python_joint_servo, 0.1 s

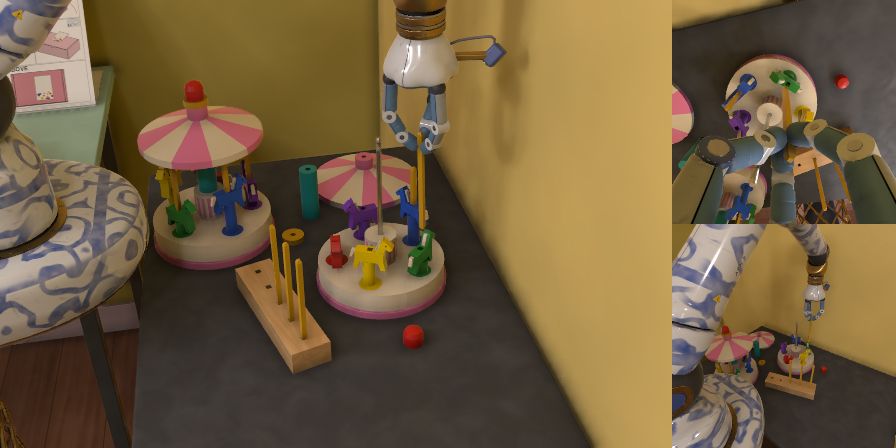R joints 6 37 8 81 -4 61 136, 599 1 247, 2 2 -100, -68 -73 -3, 1, tips 0 -6 145, 10 5 146, -8 3 146. Torso joints 570. Base. Camera 339 -945 759, 12 83 -55, 98 -18 -4
arm.servo_j([0.105, 0.649, 0.147, 1.415, -0.077, 1.064, 2.368])
arm.gripper.move(0.001)
arm.move_thumb(0.000, -0.006, 0.145)
arm.move_index(0.010, 0.005, 0.146)
arm.move_middle(-0.008, 0.003, 0.146)
torso.move(0.570)
base.move(0.000, 0.000, 0.000)

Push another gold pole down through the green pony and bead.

arm.servo_j([0.129, 0.663, 0.173, 1.451, -0.100, 1.017, 2.377])
arm.gripper.move(0.000)
arm.move_thumb(0.000, -0.002, 0.143)
arm.move_index(0.001, 0.001, 0.141)
arm.move_middle(0.003, 0.000, 0.141)
